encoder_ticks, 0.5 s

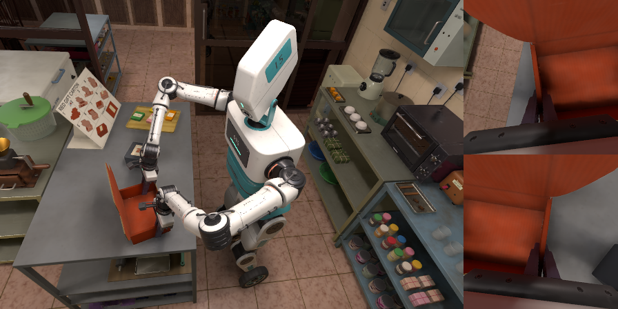R joints 98 33 -125 99 76 -52 68, 521 -172 18, 26 2 -96, 8 -100 0, 9. L joints 92 18 -115 95 74 -63 87, 503 68 20, 26 2 -97, 8 -100 0, 9. Torso joints 389. Base. Camera 502 643 1073, -33 -62 -71, -92 38 9
3166,2428,628,3174,2916,1457,2817,9,3095,2258,735,3123,2885,1326,3042,9,389,0,0,2048

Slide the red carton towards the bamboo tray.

3176,2598,624,3280,2877,1467,2649,9,3086,2131,755,3183,2865,1233,3324,8,386,0,0,2048
